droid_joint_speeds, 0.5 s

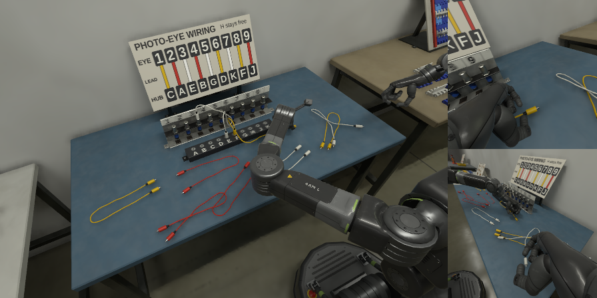R joints 95 77 -80 104 123 -65 -2, 432 -275 161, -27 39 -88, 82 57 0, 9, tips 17 30 107, 18 64 107, 7 44 74, -10 40 66, -21 39 60. L joints 86 31 -87 78 76 -42 48, 633 48 36, -7 -43 -90, -98 18 -1, 9, tips 17 -30 106, 18 -64 107, 6 -44 74, -10 -40 66, -21 -39 60. Torso joints 243. Base. Camera -7 620 785, 63 -23 -74, -40 -91 -6

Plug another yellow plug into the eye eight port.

[0.00, 0.00, 0.00, 0.00, 0.00, 0.00, 0.00, 0.90, 0.000, 0.000, 0.000, 0.000, 0.000, 0.000, 0.000, 0.000, 0.000, 0.000, 0.000, 0.000, 0.000, 0.000, 0.000, -0.04, -0.01, 0.01, -0.03, 0.02, 0.03, -0.01, 0.90, 0.001, 0.003, 0.000, -0.001, -0.002, 0.000, 0.000, 0.000, 0.000, 0.000, 0.000, 0.000, 0.000, 0.000, 0.000, 0.000, 0.000, 0.000, 0.000]
